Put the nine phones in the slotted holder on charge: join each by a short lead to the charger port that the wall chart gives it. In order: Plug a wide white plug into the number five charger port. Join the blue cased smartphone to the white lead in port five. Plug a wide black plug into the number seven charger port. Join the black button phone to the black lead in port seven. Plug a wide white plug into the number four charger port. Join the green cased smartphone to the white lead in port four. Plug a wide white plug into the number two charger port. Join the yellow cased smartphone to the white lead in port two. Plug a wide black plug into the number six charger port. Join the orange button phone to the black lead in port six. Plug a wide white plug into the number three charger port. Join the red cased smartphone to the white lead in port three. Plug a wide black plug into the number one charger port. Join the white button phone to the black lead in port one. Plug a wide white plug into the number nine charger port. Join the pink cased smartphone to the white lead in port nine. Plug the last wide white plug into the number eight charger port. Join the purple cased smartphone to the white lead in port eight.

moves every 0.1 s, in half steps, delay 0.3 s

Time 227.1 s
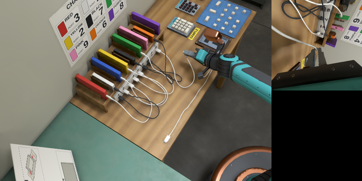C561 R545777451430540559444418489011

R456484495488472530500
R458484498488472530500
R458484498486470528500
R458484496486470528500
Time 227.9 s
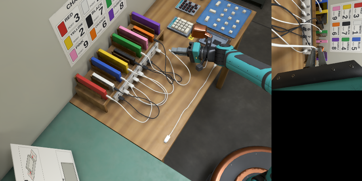C561 R528772450403515522483402493011

R445494511490472520500
R441500521493478515500
R443504527
R452506527
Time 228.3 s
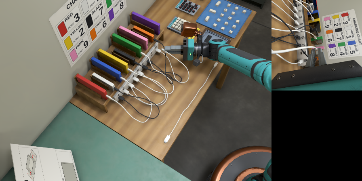C561 R520771451400503505497400498011

R463506521
R477502514
R489500506500500500500
hold
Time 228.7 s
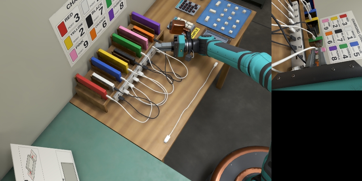C561 R510772456400500499500400500011

hold
hold
hold
hold
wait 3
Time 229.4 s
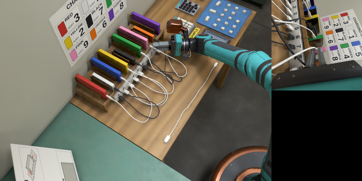C561 R509772457400500499500400500011

hold
hold
R498500500500498500500
R495500503
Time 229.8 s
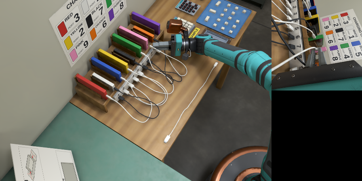C561 R509772457400500499500400500011

R493500505500498500500
R491498502
R491498502
R491498504
R491496504
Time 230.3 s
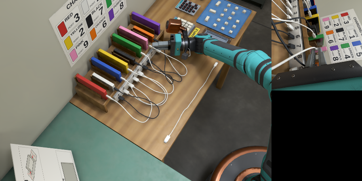C561 R507773458400500498500400500011

R491496504
R489496504
R489496506
R491498504
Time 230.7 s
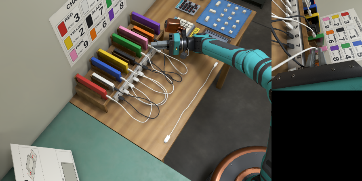C561 R507773459400500498500400500011

hold
hold
R493498503
R491498502
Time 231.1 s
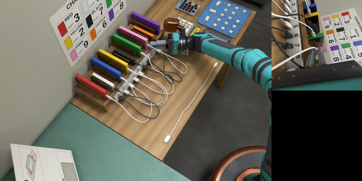C561 R505773460400500497500400500011

hold
R491498502500502500500
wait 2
R496496499
R501496496
hold
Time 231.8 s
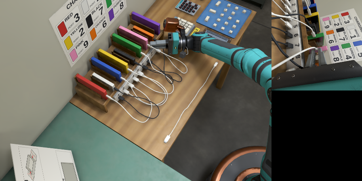C561 R505773460400500497500400500011

hold
hold
hold
hold
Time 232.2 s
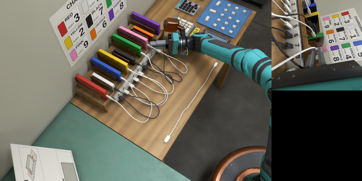C561 R505773460400500498500400500011

hold
hold
R502496498500500500514
R502496498500500500508
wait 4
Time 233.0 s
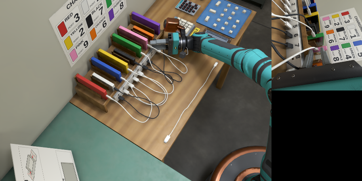C561 R506773460400500498500400500019

R527496497
R556490497
R569458490504498501500
R563428480508494502500
R547414460518486504500
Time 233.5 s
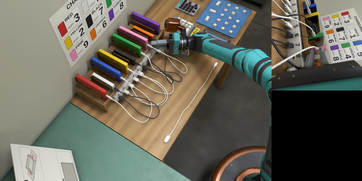C561 R512772460400500498500400500019

R533424446525480505503
R517448434532476504500
R510472429534474505500
R505492425535472507500
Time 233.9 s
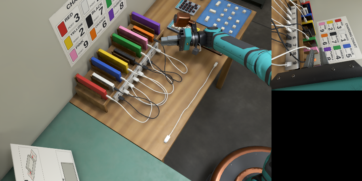C561 R520758452401499489503401489022

R503502425535472507500
R503504425535472507500
R503504425536472505500
R503504425536472505500
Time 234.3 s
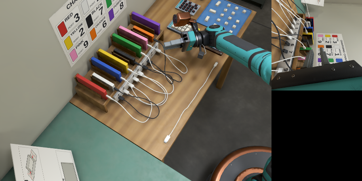C561 R521757439404500472510406468022

R503504425536472505500
R503504425535472507500
R503506425535470507500
R501506427536472505500
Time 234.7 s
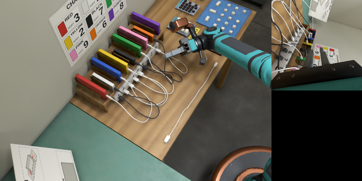C561 R521758428409504459518414452022

R501506427536472505500
R501506425536472505500
R501506425536472505500
R501508427536472505500
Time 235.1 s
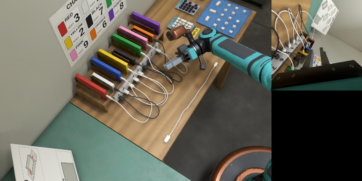C561 R521759414417512445531428438022

R501506427536472505500
R501508427536472505500
R501508427536472505500
R501508427536472505500
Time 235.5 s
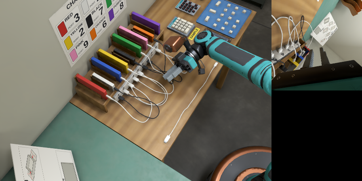C561 R521761401427523435545445430022

R499508426534474505500
R498510428533474507500
R498508428535472507500
R498508428536472505500
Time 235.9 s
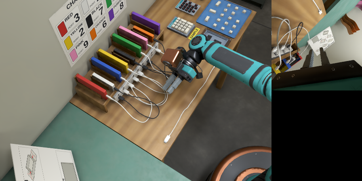C561 R520763386439538430560465429022

R499510426536474505500
R501518425536474505500
R503528425534474505500
R505544425530476504500
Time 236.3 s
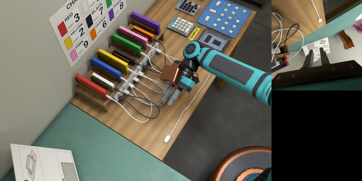C561 R520766373450551431573483434022

R510560433525480505500
R513572444518486504500
R515574456512492502500
R512560470506496501500
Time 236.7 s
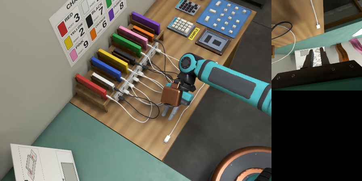C561 R521773361457562434582496443022

R510540480504498501500
R506520489
hold
hold
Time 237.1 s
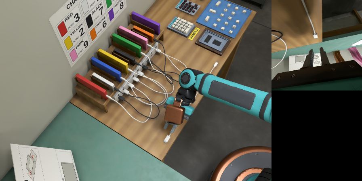C561 R523785355459565436584500446022

hold
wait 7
R497520495
R494540491502502500500
R492552488
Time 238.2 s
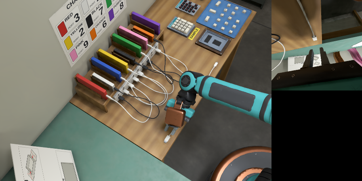C561 R523786354459565436584500446022

R494546489
R498538491500502500500
R497528493
R499516496
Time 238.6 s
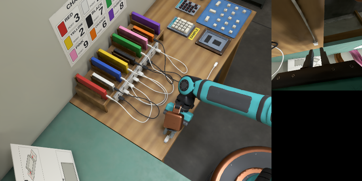C561 R521794353459566437584500446022

R500508498
hold
R502500498
R500500498500500500478
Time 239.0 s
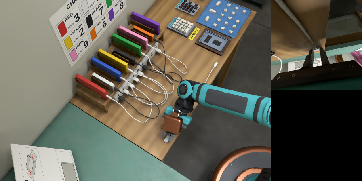C561 R521798352458565437583500445022

hold
hold
hold
R500498498502500500500
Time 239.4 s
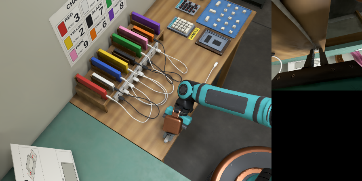C561 R521798352458565437584500445015

hold
hold
hold
R504466503500502500500
R506432511500508500500
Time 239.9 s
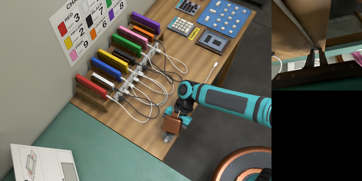C561 R521798352458566437584500445015

R512406533500520500500
R516404554500532500500
R521412569500540500500
R522422574500544500500
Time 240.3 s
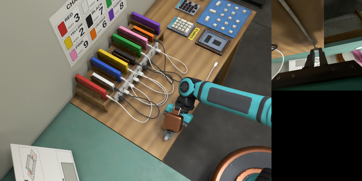C561 R522789354455566440581500441015

R521430576500544500500
R519434579502546500500
R514440582502546500500
R510446584502546502500
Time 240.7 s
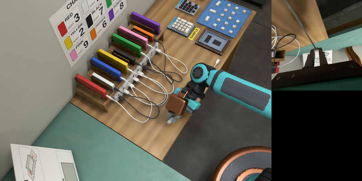C561 R526774368441566453562499422015

R503454588502546502500
R498460589502546500500
R492468592500546500500
R487472593502546500500
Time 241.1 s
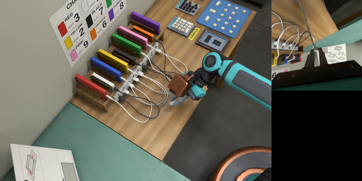C561 R527764383430565471538500407015

R482480598502548500500
R478484600502548500500
R475488601502546500500
R472492600502546500500
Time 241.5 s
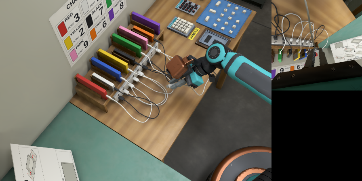C561 R525759401425566493509499400015

R471494602502546500500
R469496602502548500500
R469500604502546500500
R467508602502546500500
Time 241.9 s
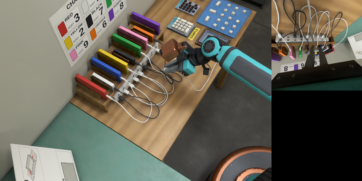C561 R521757419426566514480499402015

R469530594502542500500
R471554582502536500500
R476580556502524500500
R483596533502514500500
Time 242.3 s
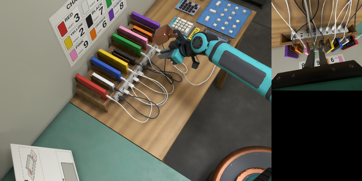C561 R515759438433566534454499411015

R494602521
R503598527
R512588541
R516574552
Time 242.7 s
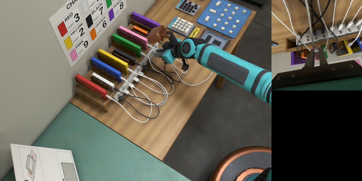C561 R512778447437566542444499417015

R510556543
R499536524
R496518509
R498504502
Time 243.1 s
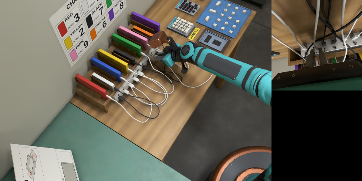C561 R514790455437566542444499417015

hold
hold
hold
hold
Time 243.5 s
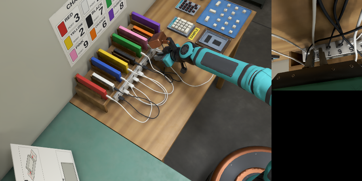C561 R513793457437566542444500417015

hold
R496500499
R491502502
R491502504
R491498504
R491496504
R491496504
R489498504
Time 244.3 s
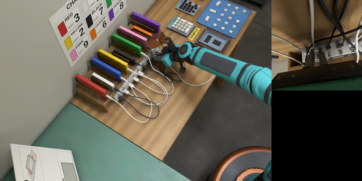C561 R512793457438566542444500417015

R489498506
R487498505
R487498505
hold
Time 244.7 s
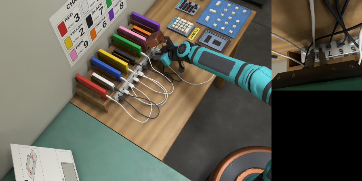C561 R510793458438566542444500417015

R493498503
hold
hold
R498498500
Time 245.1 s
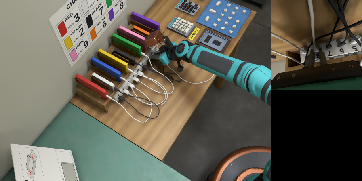C561 R509793459438566542444499417015

R503498496
hold
hold
hold
R501498496500500500514
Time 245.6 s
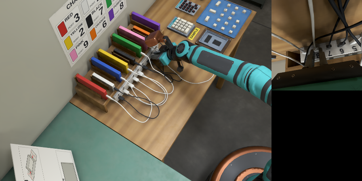C561 R509793459437565542444500417015

R501498496500500500508
hold
hold
hold
hold
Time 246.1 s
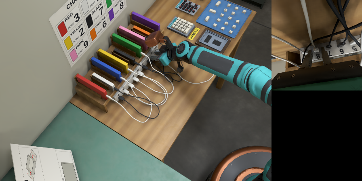C561 R509793459437565542444499417023

R519478487502500500500
R536456475
R555428462505504503500
R561416459505506505495
R572412466499514506500
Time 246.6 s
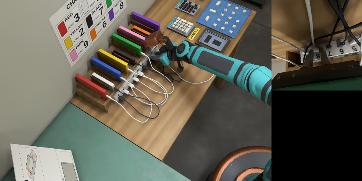C561 R512790457437565543444500417023

R579418471491520502500
R583434482486528499500
R584448490482534496500
R578460497483538494500
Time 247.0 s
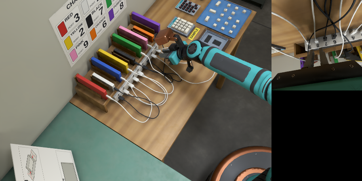C561 R523777451438563547439499421018

R573468501483538493500
R569474502487540491500
R567476501489542492500
R565478501493542493500
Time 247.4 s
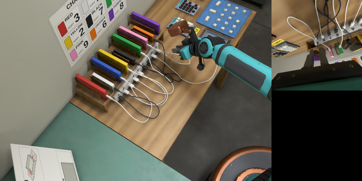C561 R539767450451570552422492438018

R563482502497542493500
R563488502501544494500
R561492502503544495500
R558496504505544495500
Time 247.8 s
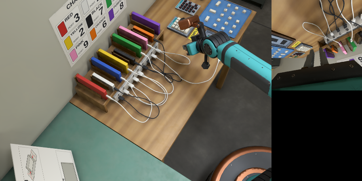C561 R550764450467575558410492458018

R556498503509542496500
R556502503511542496500
R558506504515540497500
R558512504517540497500
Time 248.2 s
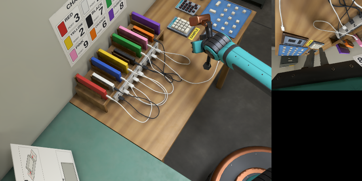C561 R561763451486574566401495484018

R558514506519540498500
R560522504521538498500
R561534502523536498500
R562552498519530496500
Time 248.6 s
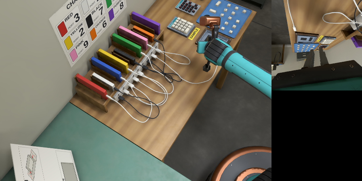C561 R573765452507567574401497512018

R556566497515526495500
R548576495506518493500
R536574493500512492500
R526560491495506493500
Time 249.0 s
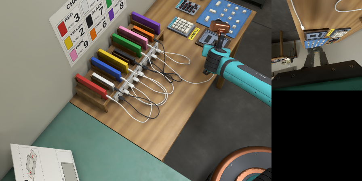C561 R583771452522558579405495530018

R518542493497504495500
hold
R505506497
hold
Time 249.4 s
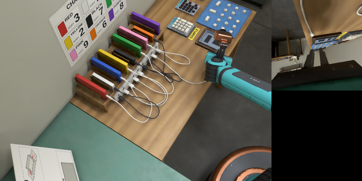C561 R589784451530557577407499536018

hold
hold
hold
hold
